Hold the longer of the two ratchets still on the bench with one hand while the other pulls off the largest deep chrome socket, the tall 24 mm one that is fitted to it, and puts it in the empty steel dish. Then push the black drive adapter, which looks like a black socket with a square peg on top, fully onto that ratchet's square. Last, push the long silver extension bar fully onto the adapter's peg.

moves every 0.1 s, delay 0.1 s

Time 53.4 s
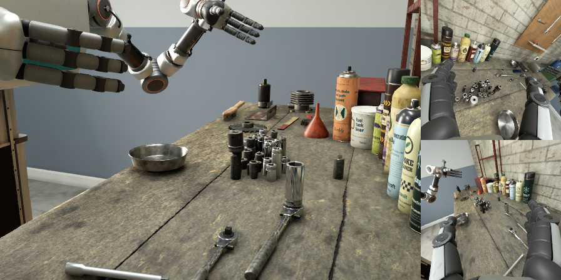C515 R459510384570517570569512428126t500425645i523574647m500574647r477574647e368553384 L520498551554525419430460441126t500576645i523426647m500426647r477426647e449544638

hold
Li500498499r500498499
Li500490495r500490495
Li500486493r500486493
Li500480489r500480489
Li500485491r500485491
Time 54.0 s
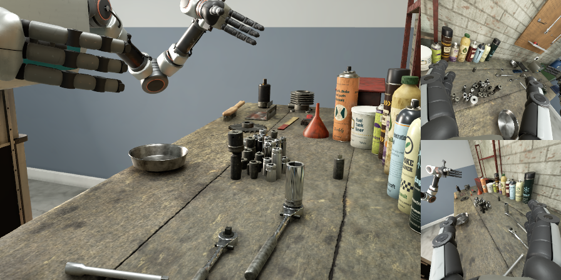C515 R459510384570517570569512428126t500425645i523574647m500574647r477574647e368553384 L520498551554525419430460441126t500576645i523412640m500426647r477412640e449544638

Li500487491r500487491
Li500491493r500491493
hold
Lt500499500m500501500
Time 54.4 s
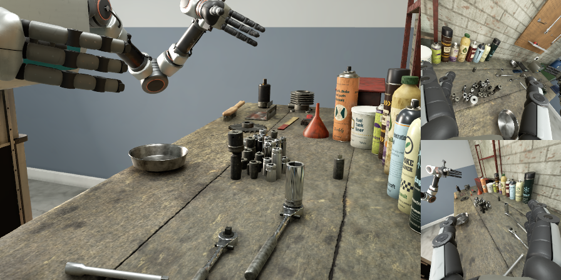C515 R459510384570517570569512428126t500425645i523574647m500574647r477574647e368553384 L520498551554525419430460441126t500576645i523399631m500426647r477399631e449544638

R501501501501501501500t500505500i500495500m500495500r500495500 L501502496501501500500t500494500m500506500
R504503502502503502500 L503506489502503499500t500488500m500512500
R507506504504507504500i500496500m500496500r500496500 L505511480503505498500t500489500m500512500
R510508506506510506500t500503500i500496500m500496500r500496500 L508515471505508498500t500490500m500511500
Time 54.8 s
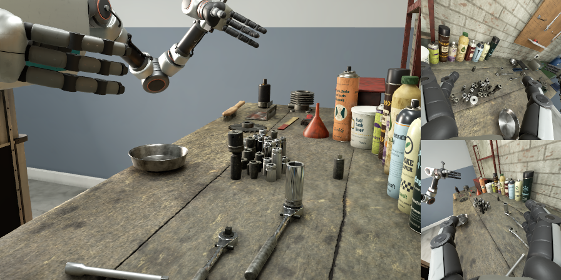C515 R460511385572517567566515426122t500429645i523569647m500569647r477569647e367553385 L521500548551526418428462442115t500568646i523398630m500435647r477398630e450544638

R513510507508511507500t500503500i500496500m500496500r500496500 L510519464507510498500t500492500m500511500
R515511508508512507500t500503500i500496500m500496500r500496500 L511522459508511497500m500511500
R515512508508514508500t500503499i500496499m500496499r500496499 L512523457508511496500t500494499m500511499e529501476
R514511508509514508500t500503499i500496499m500496499r500496499 L511523456508512496500t500493499m500511500e529505470
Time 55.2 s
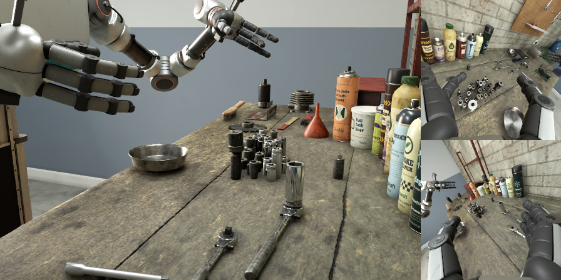C515 R466515388581518556550530419114t500432645i523564647m500564647r477564647e365557389 L525509531540533415418471450093t500559646i523398630m500448647r477398630e460542633

R514511508509514508500t500503500i500496500m500496500r500496500 L511523456508512497500t500492499m500512500
R515511509509514509500t500503500i500495500m500495500r500495500 L511523456508512497500t500492499m500512500
R515512509509513509500t500504500i500494500m500494500r500494500 L512523456508511497500t500491500m500505500
R515512508508513508500t500504500 L511523456508511497500t500491500m500505500
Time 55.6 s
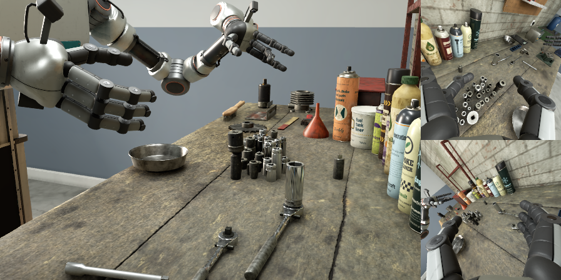C515 R474521392589523539524549416103t500437645i523557647m500557647r477557647e362560392 L530520510525543413408482465070t500550645i523398630m500462647r477398630e475543615

R515511508508514508500t500504500i500495500m500495500r500495500 L511523456508512496500t500491500
R515510509509514508500t500504500i500494500m500494500r500494500e506504504 L511523455508512496500t500491500
R515511509509513508500t500504500 L511523455508511497500t500501500m500503500
R515511508509513508500t500504500i500495500m500495500r500495500 L512523456508511497500t500491499i500501501m500518496r500501501
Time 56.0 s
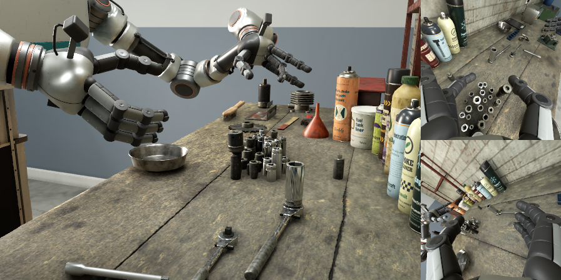C515 R480526395592529526503560420094t500440645i523552646m500552646r477552646e363561393 L534530493513551415403489479059t500541645i523398630m500465647r477398630e483543601

R515511508509514509500t500505500i500494500m500494500r500494500 L512522456508511496500t500497500i500500499m500499500r500500499
R515510509508514509500t500505500 L511522456508511496500t500495500m500496500e514492453
R516510509508513508500t500505500i500495500m500495500r500495500 L510523456508511497500
R516511509509513508500t500505500i500495500m500495500r500495500 L510523457507511497500
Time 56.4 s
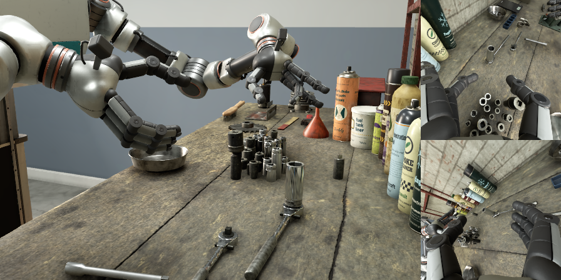C515 R488531399592539509477569432082t500446645i523546646m500546646r477546646e371563396 L538541471500562421400496497053t500537645i523401632m500467646r477401632e491538576

R516511508509514509500t500505500i500495500m500495500r500495500 L509521461506509497500i500498498r500498498
R516510508509514509500t500506500i500495500m500495500r500495500 L507520466505506498500
R515510509508513509500t500506500i500495500m500495500r500495500 L504518473503504498500i500498498r500498498
R515510509508513509500t500505500i500495500m500495500r500495500e530503517 L501517477502502498500
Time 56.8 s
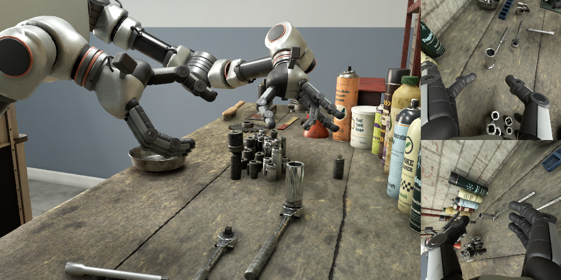C515 R494536401587549498458573447072t500451645i523541646m500541646r477541646e380564399 L541549457493567426400499508054t500537645i523403634m500465646r477403634e493534563

R516510509509514508500t500505500i500495500m500495500r500495500 L500515482i500498498r500498498
R517511509509514508500t500504500i500495500m500495500r500495500 L500510488
R516511509508513509500t500505500i500495500m500495500r500495500e528495510 L500506494
R516510509508513509500t500505500i500495500m500495500r500495500e526490503 L500502498500500500500i500496496r500496496
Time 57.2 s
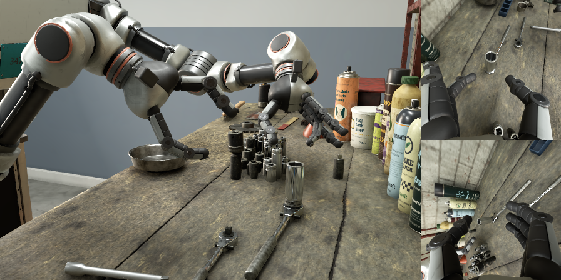C515 R502541405578562488438572470060t500456645i523534646m500534646r477534646e396564408 L541555450493568427400500509054t500537645i523405635m500465646r477405635e493533555

R516510508509514509500t500505500i500495500m500495500r500495500e525487499
R516511508509514509500t500505500i500495500m500495500r500495500e524485498 L500500500
R516511508508513508500t500505500i500495500m500495500r500495500e524485499
R517510508508513508500t500505500i500495500m500495500r500495500e524484501
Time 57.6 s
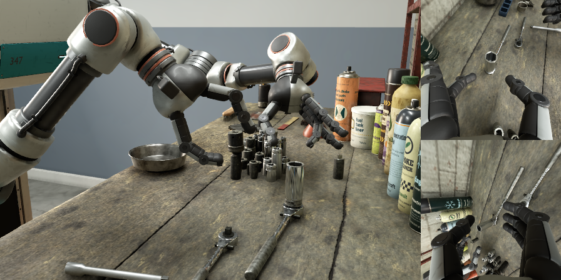C515 R509546408566573481425566494050t500461645i523529646m500529646r477529646e407558407 L541555450493568427400500509054t500537645i523405635m500465646r477405635e493533554

R517510508509513509500t500505500i500495500m500495500r500495500e525483502
R516511508509513509500t500505500i500495500m500495500r500495500e525483502
R516511507508513508500t500505500i500495500m500495500r500495500e523483502
R516510507508513508500t500505500i500495500m500495500r500495500e523481503
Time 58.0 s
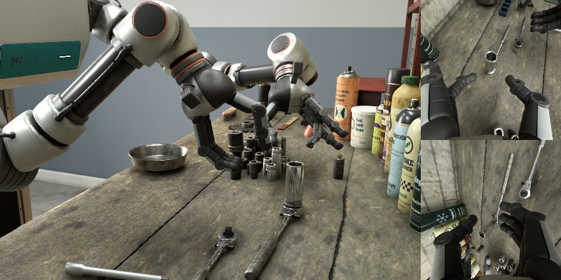C515 R515551411554582480419557515040t500466645i523524646m500524646r477524646e415552408 L541555450493568427400500509054t500537645i523405635m500465646r477405635e493533554

R516513507508512507500t500506500i500495500m500495500r500495500e519483503
R515519505507510506500t500506500i500495500m500495500r500495500e515487502
R513523502505507504500t500506499i500495500m500495500r500495500e509490500
R510526499503504503500t500506499i500495500m500495500r500495500e503493496
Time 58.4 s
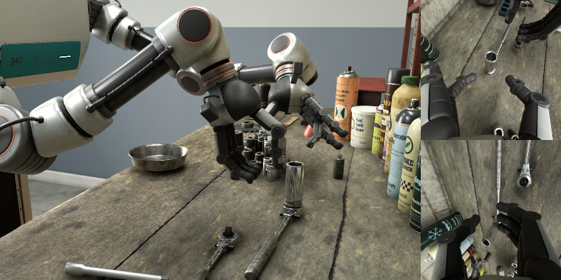C515 R522558414542589481418546534028t500472645i523518646m500518646r477518646e424545409 L541555450493568427400500509054t500537645i523405635m500465646r477405635e493533554

R507522498t500506500i500495500m500495500r500495500e500496495
R504516498i500495500m500495500r500495500e498499495
R503509499t500504500i500495500m500495500r500495500e498499496
Rt500505500
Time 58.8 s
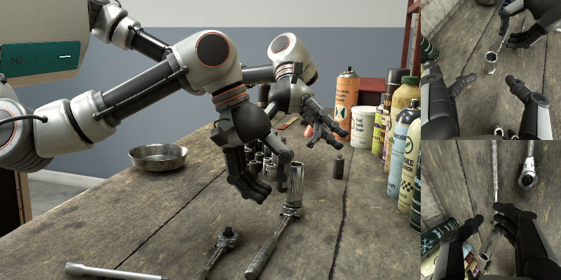C515 R524567413539590482418543537017t500478645i523512647m500512647r477512647e424543407 L541555450493568427400500509054t500537645i523405635m500465646r477405635e493533554

Rt500505500
Rt500505500
Rt500505500
Rt500505500
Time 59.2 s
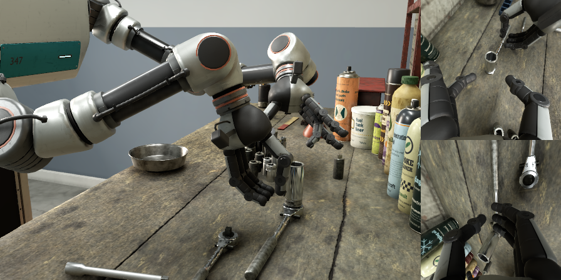C515 R525567413540590482418544537009t500483645i523510646m500510646r477510646e424543407 L541555450493568427400500509054t500537645i523405635m500465646r477405635e493533554

Rt500505500
R501503501t500504498i500498499m500498499r500498499
R503509503500501500500t500501500i500500501m500500501r500500501e501498498
R506516506t500504498i500498499m500498499r500498499e502495496 L500502498t500498500i500493494m500502500r500493494
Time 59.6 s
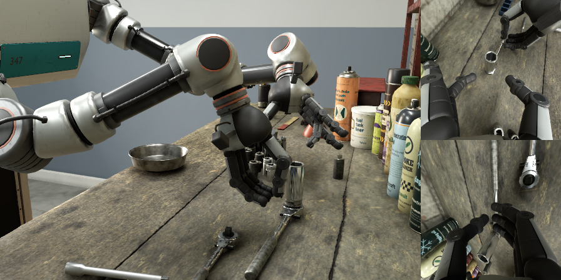C515 R525568413540590482418544537003t500488644i523509646m500509646r477509646e424543407 L541555450493568427400500509054t500537645i523405635m500465646r477405635e493533554

R508520506t500509496i500495498m500495498r500495498e502494497 L500506493t500494499i500494495m500508499r500494495
R508520506t500501501i500501500m500501500r500501500e502496499 L499509488t500498500i500493494m500502500r500493494
R506517504i500502501m500502501r500502501e502497500 L498511485t500501500i500496496m500498500r500496496
R504513501e501498499 L499512485i500496496m500496501r500496496
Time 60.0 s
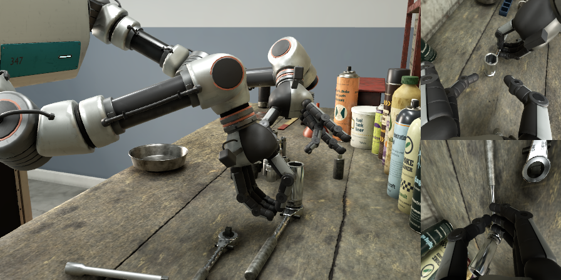C515 R528576416539590481418544538000t500491643i523507646m500508646r477507646e425540406 L541558446493568427400500510047t500534644i523400632m500469646r477400632e492533552

R502511500e500498498 L499512486
R501511500e500498498 L499511488
R502510499e500498498 L499510489
R501511499e500498497 L499510490
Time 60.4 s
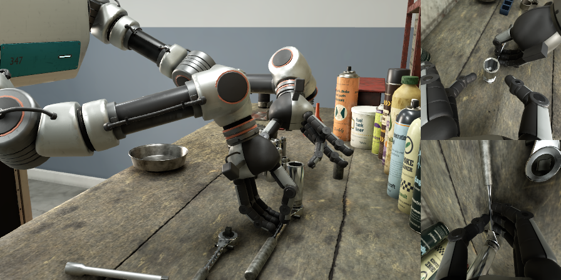C515 R529581416540590481418544538002t500489645i523509647m500509647r477509647e426539405 L540563441493568427400500510052t500536645i523401632m500466647r477401632e490532546

R500512499500501500500e499499497 L499510489
R500516499e499500499 L500510489
R500519499e499500499 L501510490
R500521498e499501500 L502509492
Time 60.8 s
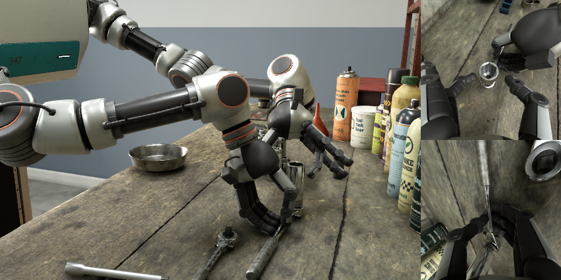C515 R529582416541589481420546538005t500486645i523509646m500509646r477509646e426538404 L539567436493568427400500510052t500536645i523401632m500466647r477401632e489532540

hold
Rt500504499i500500501m500500501r500500501 L503504497
Rt500507498i500499500m500499500r500499500
hold
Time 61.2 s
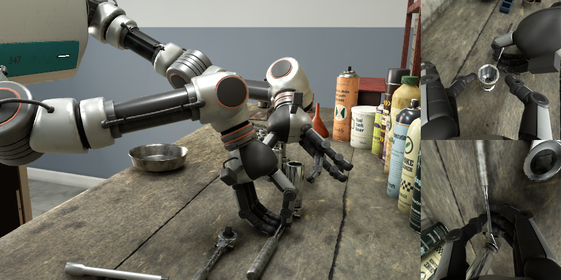C515 R529583416542589481420546538005t500484645i523507646m500507646r477507646e426537403 L539568435493568427400500509052t500536645i523401632m500466647r477401632e488532539

hold
hold
L505503497
L507505497
L506505497
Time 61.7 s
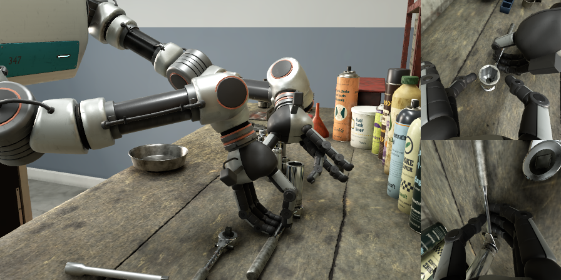C515 R529583416541589481419545538005t500483646i523506645m500506645r477506645e426537403 L539568435493568427400500509052t500536645i523401632m500466647r477401632e488531539

L505504497
hold
R502518497
hold
Lt500496500i500496497m500504500r500496497
L503504500t500495500m500505500
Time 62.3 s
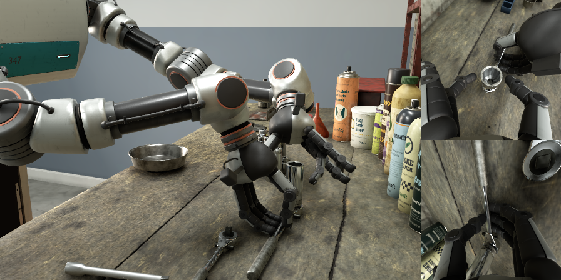C515 R529583416541589481419545538005t500483646i523506645m500506645r477506645e426537403 L539569435493568427400500509052t500536645i523401632m500466647r477401632e488530538

Lm500505500
Lt500495500m500505500
L504503499t500495500m500505500
Lm500505500
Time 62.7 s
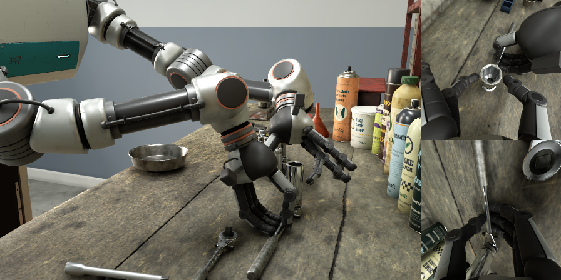C515 R529583416541589481419545538005t500483646i523506645m500506645r477506645e426537403 L539569435493568427400500509041t500531645i523397629m500472647r477398629e488531538

Lt500495500m500505500
L503503498t500496500m500505500
Lt500496500m500505500
Lt500496500m500500499
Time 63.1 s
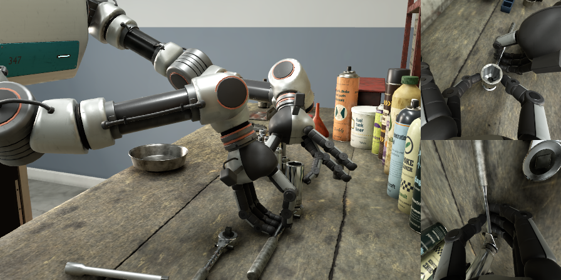C515 R529583416541589481419545538005t500483646i523506645m500506645r477506645e426537403 L540569435493568427400500509033t500526645i523397629m500476647r477397629e488531538

Lt500498500m500500499
Lt500490497i500502502m500519494r500502502
Lt500476490i500505504m500539481r500505504
Lt500465481i500506505m500552465r500506505
Li500506505r500506505
Lt500465481i500506505m500551465r500506505
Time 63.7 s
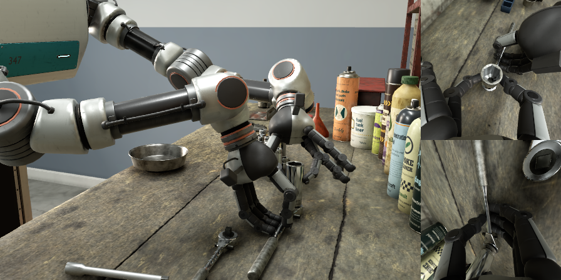C515 R529583416541589481419545538005t500483646i523506645m500506645r477506645e426537403 L540569435493568427400500509027t500523644i523402633m500478646r477402633e488531538

L503502498i500506505r500506505
L504500498i500507505r500507505
L504498498
L504495498
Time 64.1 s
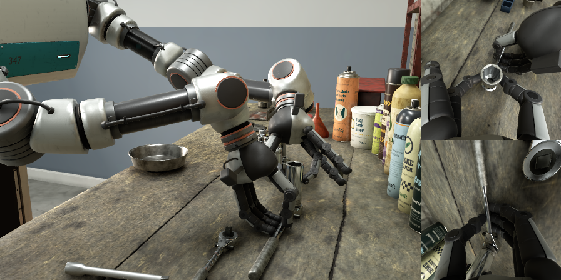C515 R529583416541589481419545538005t500483646i523506645m500506645r477506645e426537403 L539569435493568427400500509026t500522644i523408638m500479646r477408638e488531538

L503493498i500502501r500502501
L503491498i500503502r500503501
L503494500
L503491499i500503502r500504502
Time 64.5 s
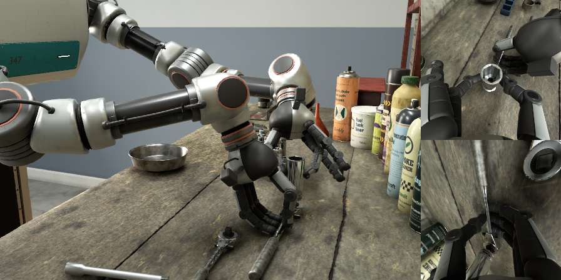C515 R529583416541589481419545538005t500483646i523505645m500506645r477506645e426537403 L540566435494568427400500509026t500522644i523412641m500479646r477413641e489530539

L503488499i500501500r500506503
L503488499
L503492498r500505502
L503497498i500503502r500504502
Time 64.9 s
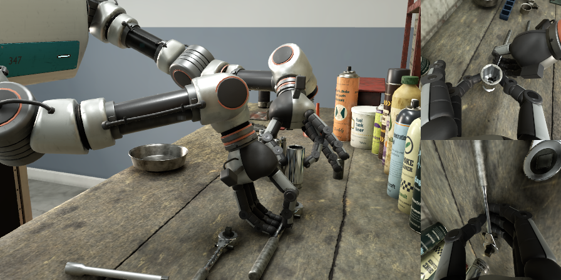C515 R529583416541589481419545538005t500483646i523505645m500506645r477506645e426537403 L539560435493568427400500509026t500522644i523415642m500479646r477419643e490528540

Li500505502
hold
hold
L498499504i500503501
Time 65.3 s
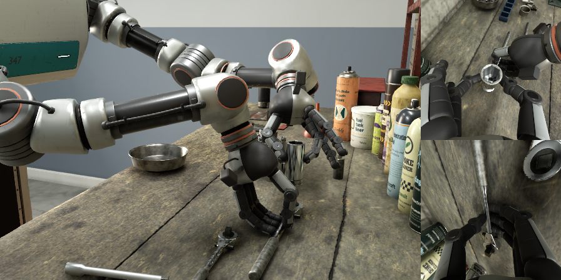C515 R529583416541589481419545538005t500483646i523505645m500506645r477506645e426537403 L539559435493568427400500509026t500522644i523419644m500479646r477422645e491528540

L491493510500501501500
L484487518500503501500
L477483525500504501500e500517532
L471481530500504500500
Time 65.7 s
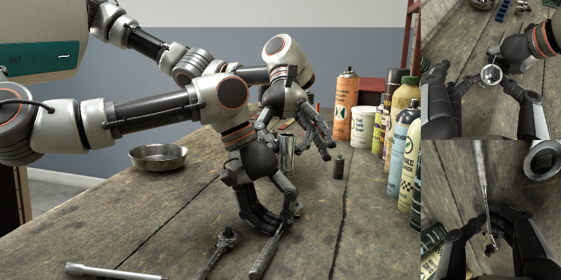C515 R529583416541589481419545538005t500483646i523505645m500506645r477506645e426537403 L535555440492568427401500511026t500522644i523422645m500479646r477422645e491532547

L467482532501504501500
L465485533501505501500
L465489534500505501500
L465492535500505501500e492513536
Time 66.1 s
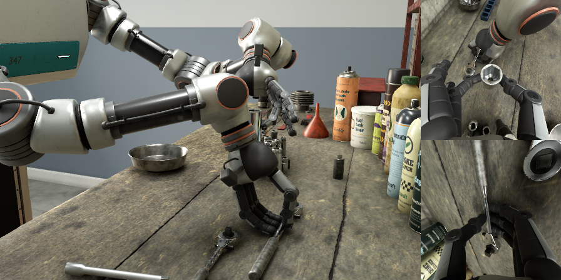C515 R529583416541589481419545538005t500483646i523505645m500506645r477506645e426537403 L517545457488568428401501517026t500522644i523422645m500479646r477422645e491540568

L464495536500506502500e491513535
L464498536501506502500e490511536
L464502536501505501500
L464505536500505501500
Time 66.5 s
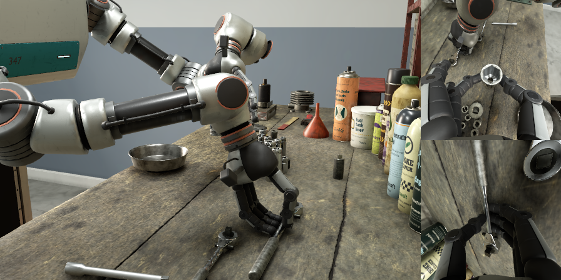C515 R529583416541589481419545538005t500483646i523505645m500506645r477506645e426537403 L500543473483568429403501524026t500522644i523422645m500479646r477422645e486545585

L464508535500505501500
L465511535501505501500
L466515534501505501500e477509538
L468519532500505502500
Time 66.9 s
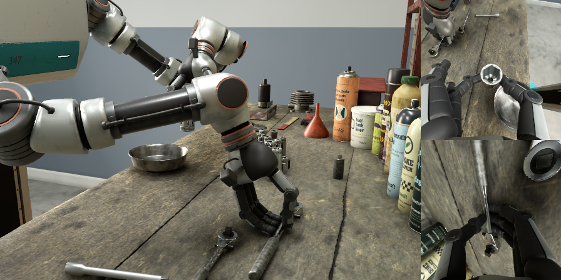C515 R529583416541589481419545538005t500483646i523505645m500506645r477506645e426537403 L486546488480568430404501529026t500522644i523422645m500479646r477422645e481547598

L470522530500505501500
L476522524501504501500
L483520517501503501500
L493517509
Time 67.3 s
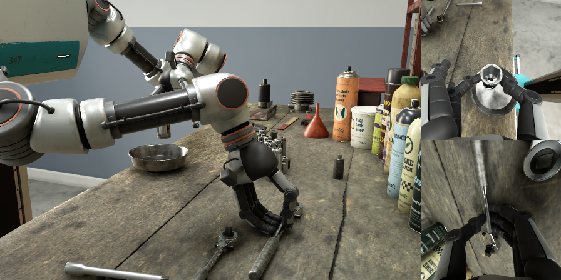C515 R529583416541589481419546538005t500483646i523505645m500505645r477506645e426537403 L471554502475568431406501535026t500522644i523422645m500479646r477422645e469550614

L499514502
L503509499
hold
hold
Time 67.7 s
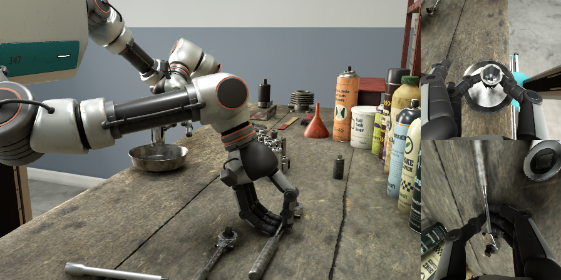C515 R529583416541589481419545538005t500483646i523505645m500505645r477506645e426537403 L468560504474568432407500536026t500522644i523422645m500479646r477422645e465550618

hold
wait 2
L503499498
hold
hold
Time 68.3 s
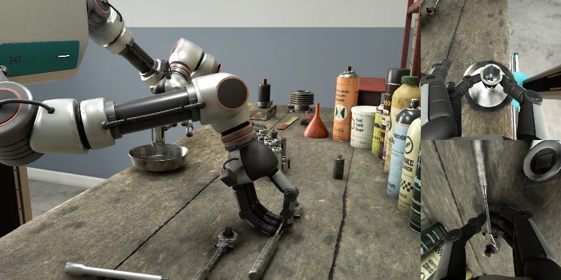C515 R529583416541589481419545538005t500483646i523505645m500505645r477506645e426537403 L469559504474568432407500536026t500522644i523422645m500479646r477422645e465550618

hold
L503508498
L503515497
L503519497
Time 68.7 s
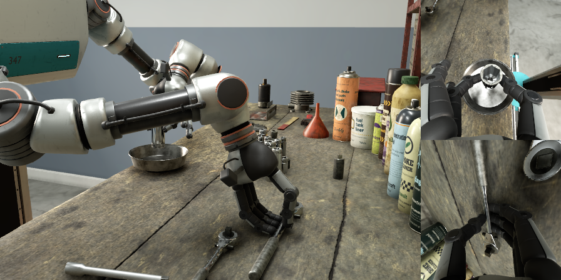C515 R529583416541589481419545538005t500483646i523505645m500505645r477506645e426537403 L468561504474568432407500536026t500522644i523422645m500479646r477422645e465551618

L503520497
L503516498
L504511498
L503508498
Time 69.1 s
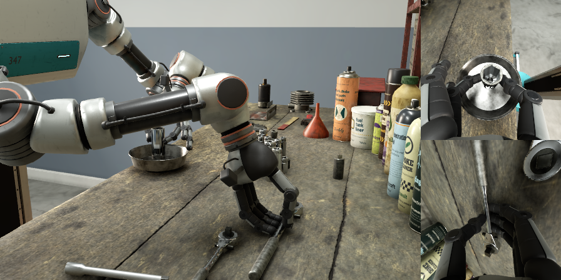C515 R529583416541589481419545538005t500483646i523505645m500505645r477506645e426537403 L468568504474568432407500536026t500522644i523422645m500479646r477422645e462553619

L503507498
hold
L503503498t500473487m500541477
L503503498500500501500t500490497m500516495
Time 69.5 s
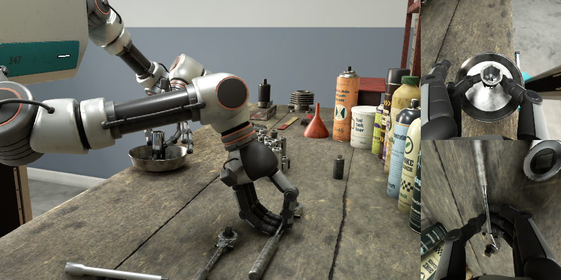C515 R529583416541589481419546538005t500483646i523505645m500505645r477506645e426537403 L468570504474568432407500536026t500522644i523422645m500479646r477422645e461553619

Lt500501500m500500501
Lt500501500m500499500
Lt500501500m500499500
Lt500501500m500499500
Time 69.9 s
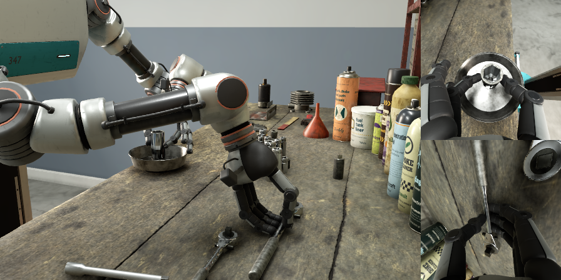C515 R529583416541589481419546538005t500483646i523505645m500505645r477506645e426537403 L468570504474568432407500536031t500525644i523422645m500476647r477422645e461553619

Lt500505500i500496498m500495500r500496498
Lt500510500i500486492m500491499r500494497
Li500483491m500492500r500481488
Lt500505500i500484490m500496500r500481487
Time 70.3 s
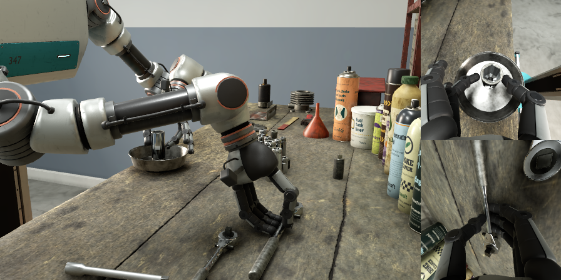C515 R529583416541589481419546538005t500483646i523505645m500505645r477506645e426537403 L468570504474568432407500536043t500530644i523414641m500470646r477417643e461553619

Li500489492r500487491
Lr500492494
Li500493494
Lr500497498
